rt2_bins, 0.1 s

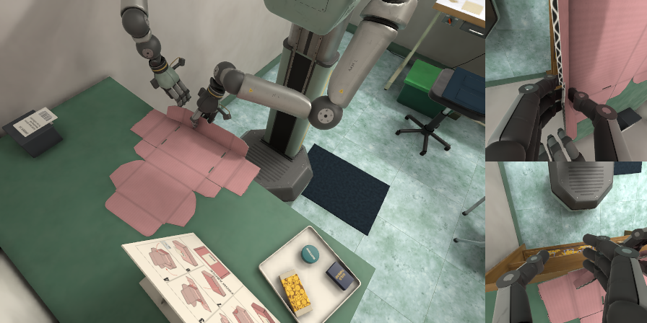R 396 -282 827, -17 18 -97, 2 98 18, 52, tips 0 -36 145, 23 34 146, 0 34 146, -23 34 146. L 426 -146 807, 41 -24 -88, 91 1 42, 0, tips 0 9 144, 23 -7 147, 0 -6 146, -23 -4 145. Base. Camera 867 364 1577, -46 -30 -84, -63 78 7

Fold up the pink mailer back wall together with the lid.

0 138 132 128 132 120 127 149 128 128 128 128 128 128 128 128 128 128 128 128 128 128 128 128 130 128 255 128 128 128 128 128 128 128 128 128 128 128 128 128 128 128
